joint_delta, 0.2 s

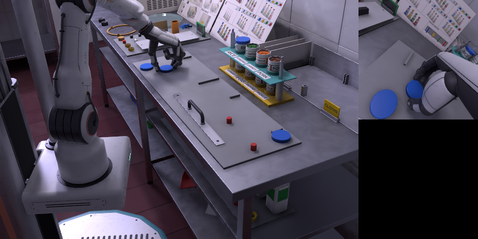R joints -75 19 100 -56 52 65, 314 582 29, -1 0 -100, 93 38 0, 53, tips 21 28 177, 34 102 178, 9 102 178, -14 57 91, -30 56 82. Torso joints 323. Camera 378 -976 722, -1 85 -53, 100 -2 -5

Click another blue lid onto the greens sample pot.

R503491493503513481484t501508499i499497500m500497499r500500496l501501496
